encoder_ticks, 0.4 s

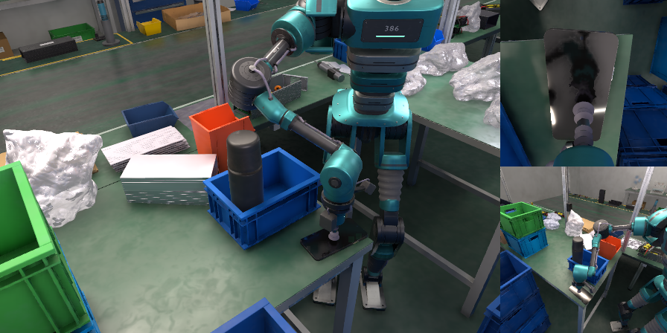R joints 94 31 -109 97 74 -67 106, 462 -114 780, 0 0 -100, 57 82 0, 0. Torso joints 450. Camera 1118 -160 1447, -80 -17 -58, -17 98 -5
3118,2403,813,3153,2885,1291,3254,0,450

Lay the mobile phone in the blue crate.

3100,2395,810,3128,2875,1305,3245,0,450
